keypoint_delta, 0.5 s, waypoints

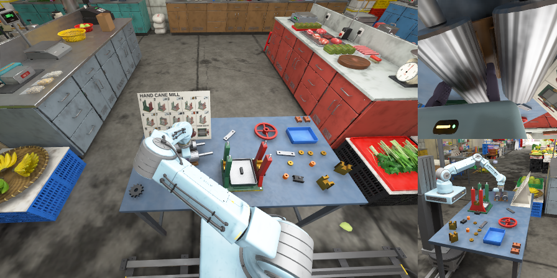R -129 743 526, 1 100 1, -22 0 97, 59. Base. Head 0 49. Camera 779, 0 76 65, 100 0 0

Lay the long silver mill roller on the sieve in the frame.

R526330509497486474508507454 B500500500
